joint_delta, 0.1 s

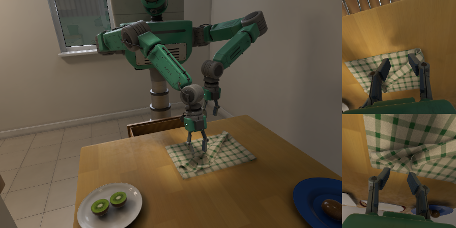R joints 106 -16 19 57 -34 -37 45, 665 -36 182, 28 -1 -96, 2 100 0, 40. L joints 105 21 57 102 100 61 -106, 474 117 222, 0 -1 -100, 1 100 -1, 41. Torso joints 314. Base. Camera 1290 -343 675, -86 28 -44, 33 94 -4

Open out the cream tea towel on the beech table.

R550549525568516474463500 L479443511454506499516496 B500500500
